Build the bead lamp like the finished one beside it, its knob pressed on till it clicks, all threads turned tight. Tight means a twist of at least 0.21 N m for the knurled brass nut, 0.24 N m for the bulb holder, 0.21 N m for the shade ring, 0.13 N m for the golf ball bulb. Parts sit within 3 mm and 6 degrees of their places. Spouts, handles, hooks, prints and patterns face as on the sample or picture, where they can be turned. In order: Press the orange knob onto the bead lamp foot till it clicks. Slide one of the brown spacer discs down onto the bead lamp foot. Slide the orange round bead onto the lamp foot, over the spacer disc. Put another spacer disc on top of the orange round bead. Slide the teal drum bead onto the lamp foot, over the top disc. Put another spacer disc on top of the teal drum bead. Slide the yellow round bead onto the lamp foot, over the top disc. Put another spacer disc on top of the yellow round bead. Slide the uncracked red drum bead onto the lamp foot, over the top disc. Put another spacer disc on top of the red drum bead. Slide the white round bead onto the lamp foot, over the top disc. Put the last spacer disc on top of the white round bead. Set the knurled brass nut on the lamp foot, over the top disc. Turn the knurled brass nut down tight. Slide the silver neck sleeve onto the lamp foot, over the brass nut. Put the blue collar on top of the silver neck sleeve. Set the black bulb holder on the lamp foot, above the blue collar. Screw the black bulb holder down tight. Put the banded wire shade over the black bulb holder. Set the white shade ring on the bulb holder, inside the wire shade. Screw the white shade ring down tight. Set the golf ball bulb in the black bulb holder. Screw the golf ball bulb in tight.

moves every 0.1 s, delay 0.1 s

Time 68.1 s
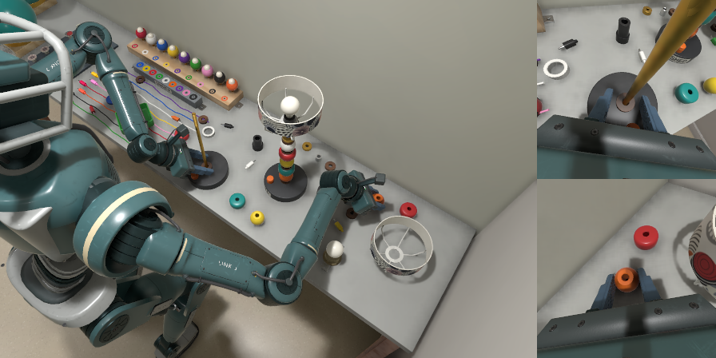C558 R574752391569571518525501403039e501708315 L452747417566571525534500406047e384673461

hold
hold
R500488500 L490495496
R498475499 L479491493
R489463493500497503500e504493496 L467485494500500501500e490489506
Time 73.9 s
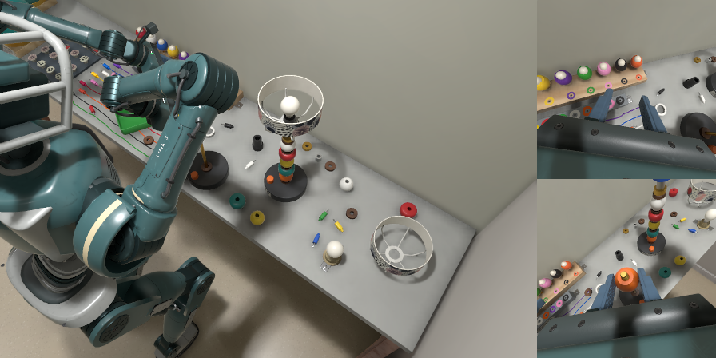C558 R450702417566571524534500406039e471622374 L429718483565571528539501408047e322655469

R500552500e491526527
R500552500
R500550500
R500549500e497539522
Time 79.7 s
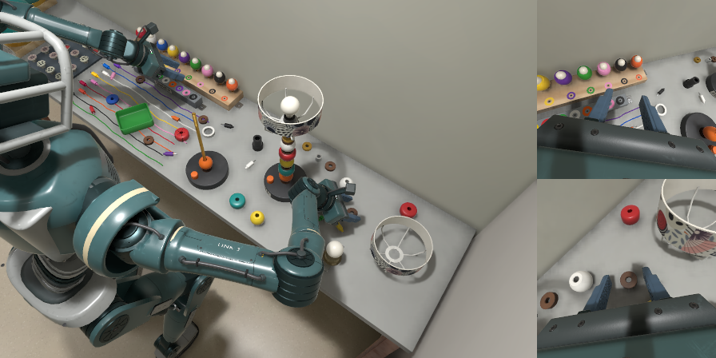C558 R554750383568571519525501403055e508672307 L429718483565571528539501408047e322655469

R502508501
hold
R500500500
R500500499500500500470
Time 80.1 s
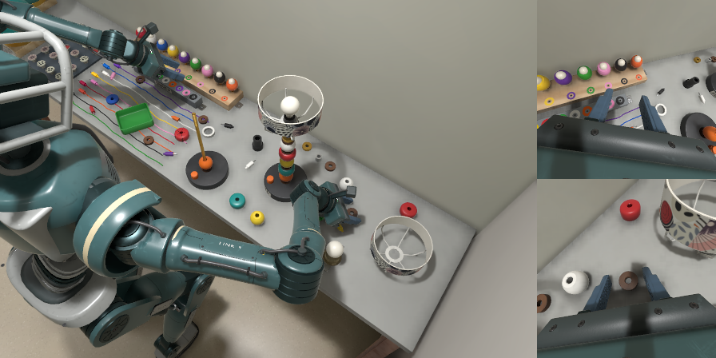C558 R555753383568571519525501403055e509674309 L429718483565571528539501408047e322655469

hold
R500500500
hold
hold
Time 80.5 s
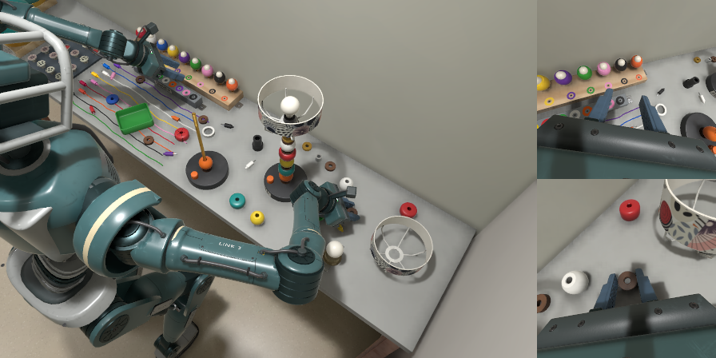C558 R555753383568571519525501403032e509674309 L429718483565571528539501408047e322655469

hold
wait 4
R500488500
R499474499500499501500
R492461493499495503500
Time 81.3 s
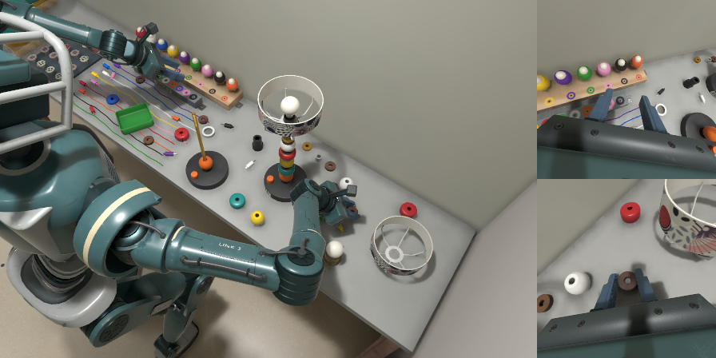C558 R555750383568571519526501403031e509674308 L430718483565571528539501408047e322655469

R484456486498491506500
R478454481498488508500
R475454480497487509500
R470455482496487509500
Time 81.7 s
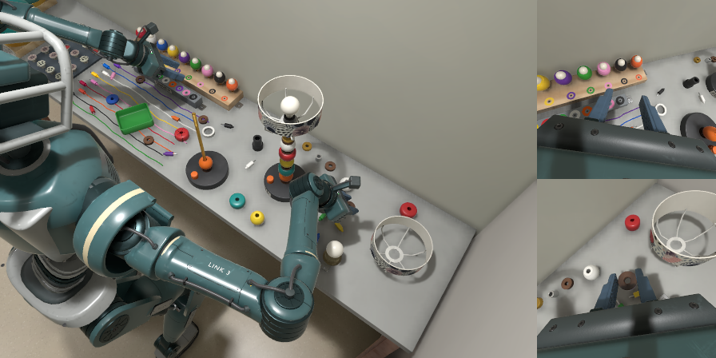C558 R548731377560576525538501408031e503671293 L430718483565571528539501408047e322655469

R465457485496488509500
R461459491496491508500
R458461496496494506500
R456464502497496505500
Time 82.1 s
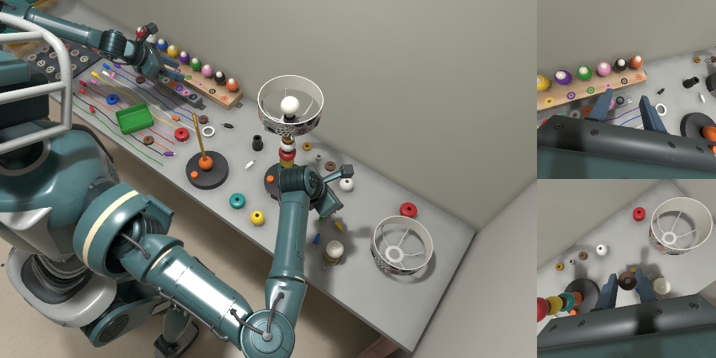C558 R534713371548583528551500414031e496673281 L429718483565571528539501408047e322655469

R454466506497498505500
R453468510497500504500
R452469513498501503500
R452472515499502502500e515477529
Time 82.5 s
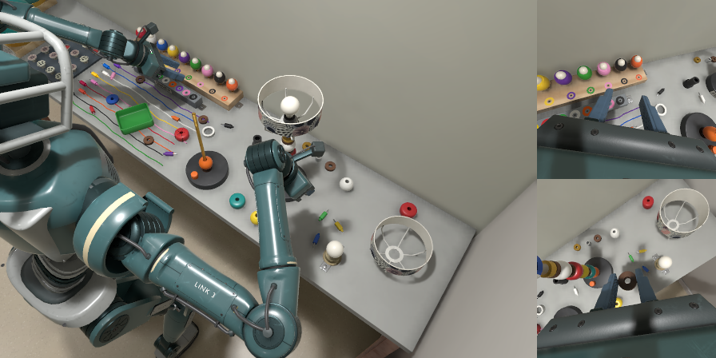C558 R515699373543587526553499415031e498670284 L429718483565571528539501408047e322655469

R451473517499503502500e516470537
R452475519499505502500e514462541
R451476521499505502500e511459548
R451477521499505501500
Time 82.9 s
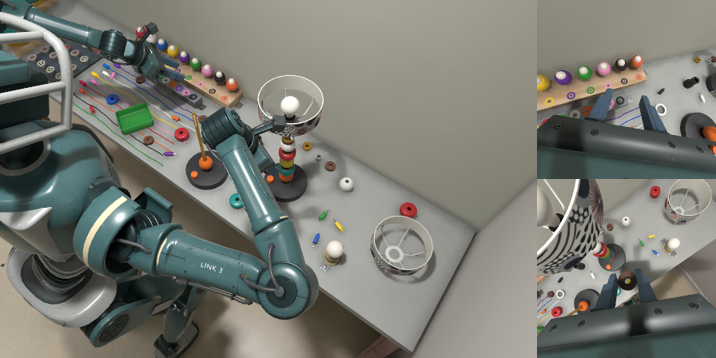C558 R495689380541588523549500413031e504659298 L430718483565571528539501408047e322655469

R451478522500505500500
R452480523501505499500
R451482525501505499500e484455556
R451484527501505498500e472449553
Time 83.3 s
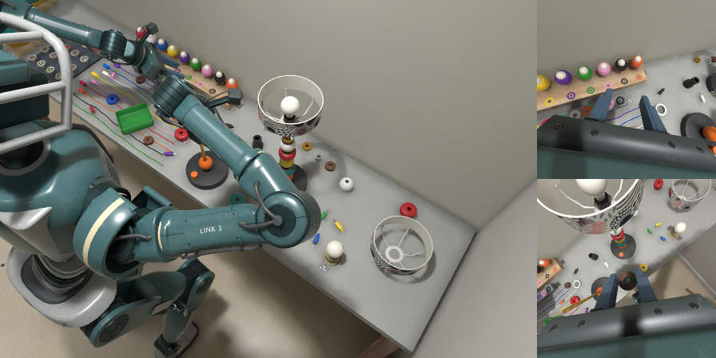C558 R474680389543588521543500410031e504641320 L430718483565571528539501408047e322655469

R452488528502504496500e465452551
R454495530503504494500e461461555
R457502533504503491500e457471558
R463512535505502488500e453480558
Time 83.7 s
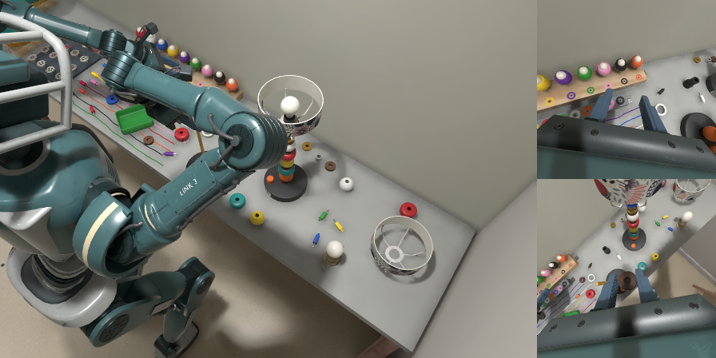C558 R454677400550584520537500407031e491622343 L430718483565571528539501408047e322655469

R471520533506501486500e449484550
R480520527505501488500e452485536
R487514518504500491500e464491522
R494507510e482497511
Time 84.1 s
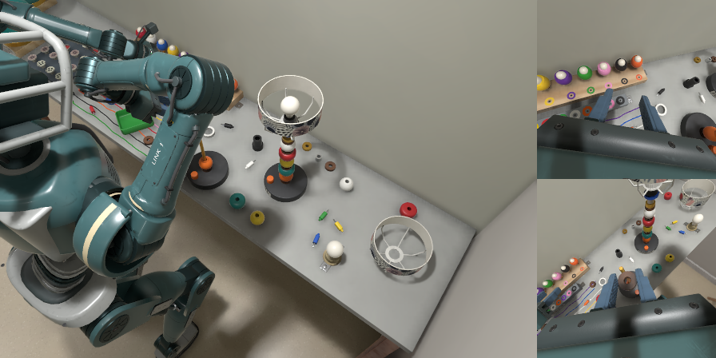C558 R443684412564572524535500406031e470614364 L429718483565571528539501408047e322655469

hold
hold
hold
R508501503
